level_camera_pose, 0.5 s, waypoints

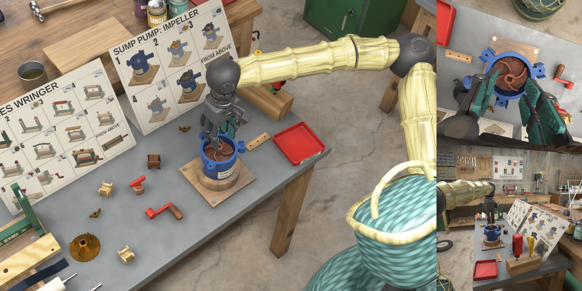R 40 1166 897, 0 100 0, -78 0 -62, 46. Base. Camera 1371, 2 80 59, 100 -3 0
R510792474500600500422500438046 B500500500

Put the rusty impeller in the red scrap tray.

R510805474500600500422500437034
